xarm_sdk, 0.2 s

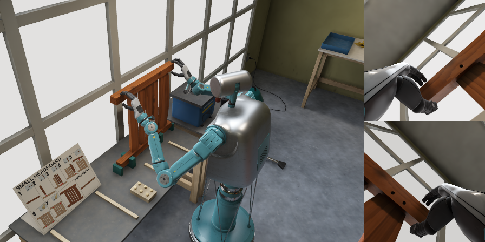R 614 -215 549, 100 -1 -2, 2 -1 100, 64, tips 15 7 124, 21 86 126, 4 86 126. L 615 274 544, 100 -1 -2, -2 -1 -100, 57, tips 15 -11 124, 21 -82 126, 4 -82 125. Base. Camera -380 1364 1474, 40 -70 -59, -85 -53 6
right.set_servo_cartesian([613.6, -214.9, 548.7, 91.0, -0.3, 89.6])
right.set_gripper_position(571)
right.move_thumb(15.2, 6.8, 124.5)
right.move_index(20.8, 86.2, 125.7)
right.move_middle(4.3, 86.3, 125.7)
left.set_servo_cartesian([614.9, 274.0, 544.1, -91.1, -0.4, -90.8])
left.set_gripper_position(500)
left.move_thumb(14.9, -10.8, 124.4)
left.move_index(20.9, -82.2, 125.6)
left.move_middle(4.2, -82.3, 125.4)
base.move(0.0, 0.0, 0.0)

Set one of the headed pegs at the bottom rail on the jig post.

right.set_servo_cartesian([587.4, -218.3, 554.5, 95.3, -3.6, 92.4])
right.set_gripper_position(574)
right.move_thumb(15.4, 6.1, 124.4)
right.move_index(20.7, 86.0, 125.7)
right.move_middle(4.4, 86.1, 125.7)
left.set_servo_cartesian([582.5, 286.7, 515.7, -96.1, -1.2, -90.2])
left.move_thumb(15.0, -10.9, 124.4)
left.move_index(21.0, -82.0, 125.6)
left.move_middle(4.2, -82.6, 124.7)
base.move(0.0, 0.2, 0.0)
